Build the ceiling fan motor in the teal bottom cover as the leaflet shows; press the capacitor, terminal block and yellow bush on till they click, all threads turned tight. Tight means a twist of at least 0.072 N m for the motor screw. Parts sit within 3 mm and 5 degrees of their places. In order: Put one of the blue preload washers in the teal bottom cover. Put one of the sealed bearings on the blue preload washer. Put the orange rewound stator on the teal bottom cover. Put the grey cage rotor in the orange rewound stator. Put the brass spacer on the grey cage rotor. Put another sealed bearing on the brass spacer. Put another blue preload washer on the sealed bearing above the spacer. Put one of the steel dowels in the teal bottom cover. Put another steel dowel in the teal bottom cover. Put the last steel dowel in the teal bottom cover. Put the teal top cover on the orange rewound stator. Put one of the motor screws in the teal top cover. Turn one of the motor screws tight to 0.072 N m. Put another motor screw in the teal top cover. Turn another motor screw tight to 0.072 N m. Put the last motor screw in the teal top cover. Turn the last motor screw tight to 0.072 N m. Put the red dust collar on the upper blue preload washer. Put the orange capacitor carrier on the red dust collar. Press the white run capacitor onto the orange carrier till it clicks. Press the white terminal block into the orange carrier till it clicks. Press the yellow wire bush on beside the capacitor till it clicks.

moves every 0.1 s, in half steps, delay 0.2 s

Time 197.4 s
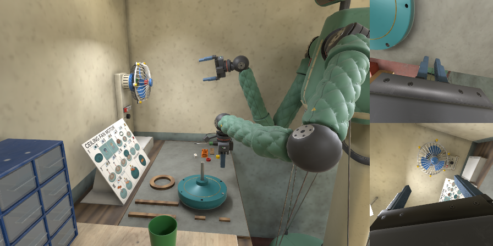C516 R523517575403517519523590537110e641614581 L546627502501600500513500599016e578557381

L520502618500496500500
L520502615
L521502616500498500500
L520502618500498500500
L520504615500496500500
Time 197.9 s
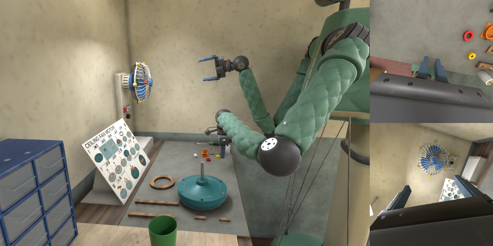C516 R523517575403517519523590537110e641614581 L551628531501600500511500599016e569573407

L520502615
L520502615501496501500
L520502615e489536614
L519504605e493532607
L519502602500498500500
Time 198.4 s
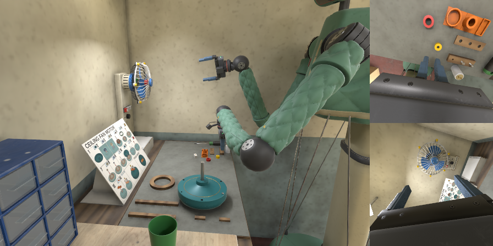C516 R523517575403517519523590537110e641614581 L555630560501600500508500600016e564583436

L515500584
L512500564
L509500544501498501500
L507498527
L504498513
